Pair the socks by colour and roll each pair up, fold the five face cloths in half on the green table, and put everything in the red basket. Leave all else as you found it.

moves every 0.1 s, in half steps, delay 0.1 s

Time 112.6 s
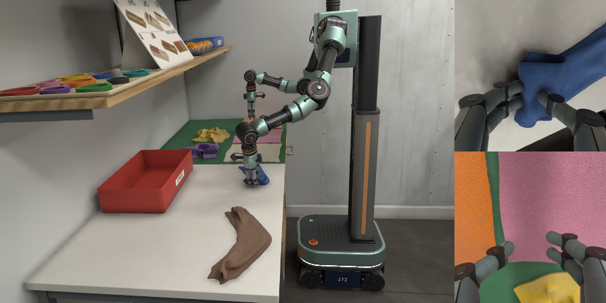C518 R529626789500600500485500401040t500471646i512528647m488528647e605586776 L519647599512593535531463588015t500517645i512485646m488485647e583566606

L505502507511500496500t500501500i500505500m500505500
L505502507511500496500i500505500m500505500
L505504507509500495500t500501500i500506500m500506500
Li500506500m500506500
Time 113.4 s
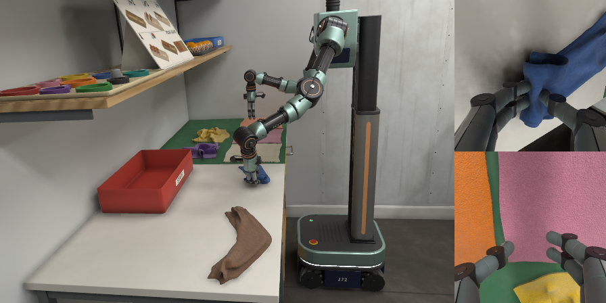C518 R529626789500600500485500401040t500471646i512528647m488528647e606586776 L519647601515589544530454584009t500520646i512494647m488493648e576564608

Lt500493498i500504498m500504498
Lt500489497i500506497m500507497
Lt500487495i500508496m500508496
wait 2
L504498501496500501500
L504494501491498503500
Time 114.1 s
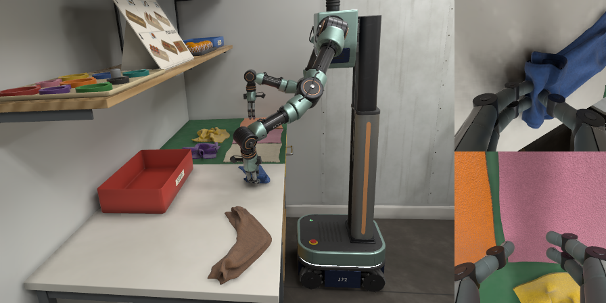C518 R529626789500600500485500401040t500471646i512528647m488528647e606586776 L519647601515589544530454584005t500518646i512496647m488496647e576564608

L504488503485496503500
L504482503481494505500
L506476503474494508500
L505474505472494509500t500490497
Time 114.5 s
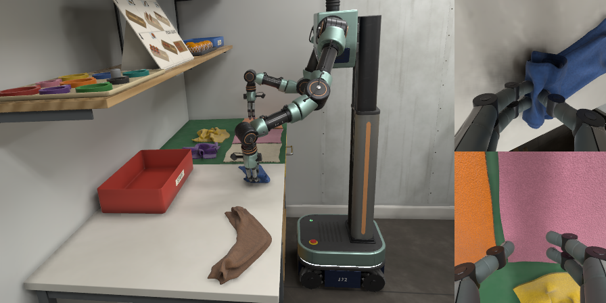C518 R529626789500600500485500401040t500471646i512528647m488528647e606586776 L519645601512593535529463588004t500518645i512496647m488496647e584566605

L505476507470494509500
L503478507470494509500
L501478504470494509500
L503478507470492509500
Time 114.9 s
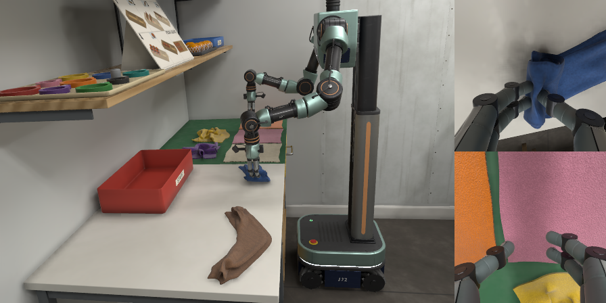C518 R529626789500600500485500401040t500471646i512528647m488528647e606586776 L520641601506598518527482595004t500517645i512496647m488496647e594565600

L504480511472490507500
L503480515473488505500
L503480517471488505500
L503484519471490505500
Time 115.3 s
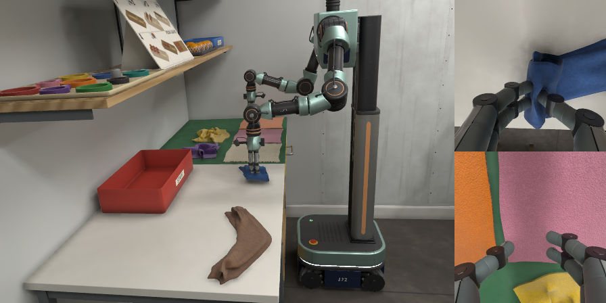C518 R529626789500600500485500401040t500471646i512528647m488528647e605586776 L520637602499600494520506598004t500517645i512496647m488496647e599567600

L504488521471490505500
L504490523471488505500
L504494525471488503500
L503500527469488501500
